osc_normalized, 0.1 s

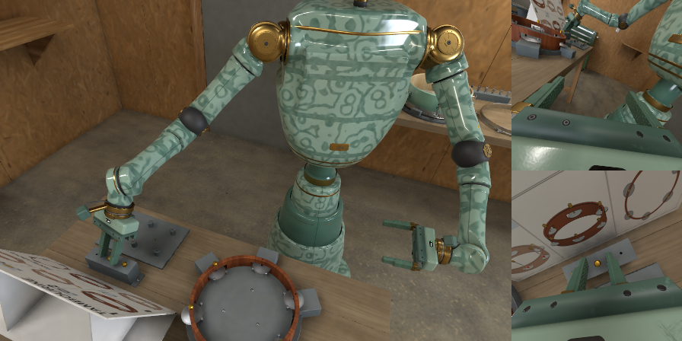R 462 -631 890, 42 -26 -87, -54 -84 -1, 32. L 383 120 885, -28 -96 -7, -95 26 15, 110. Base. Camera 953 -275 1590, -77 2 -63, -1 100 4

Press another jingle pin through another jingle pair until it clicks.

[0.000, 0.000, 0.000, 0.000, 0.000, 0.000, 0.42, 0.000, 0.000, 0.000, 0.000, 0.000, 0.000, -1.00, 0.000, 0.000, 0.000]
